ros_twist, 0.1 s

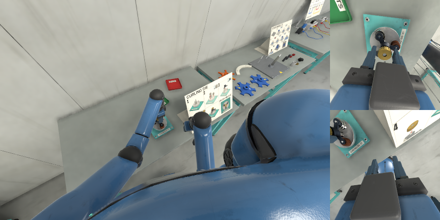R 335 -285 158, 28 -8 -96, -26 -97 0, 44. L 499 -151 112, 0 0 -100, -100 -7 0, 48. Base. Camera 96 -28 820, 52 -22 -83, -39 -92 0

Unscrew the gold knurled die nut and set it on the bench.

right_twist: {linear: {x: 0.000, y: 0.000, z: 0.000}, angular: {x: 0.00, y: 0.00, z: 0.00}}
right_gripper: {position: 0.044}
left_twist: {linear: {x: 0.000, y: 0.000, z: 0.000}, angular: {x: -0.01, y: 0.01, z: -2.21}}
left_gripper: {position: 0.048}
cmd_vel: {linear: {x: 0.000, y: 0.000}, angular: {z: 0.00}}
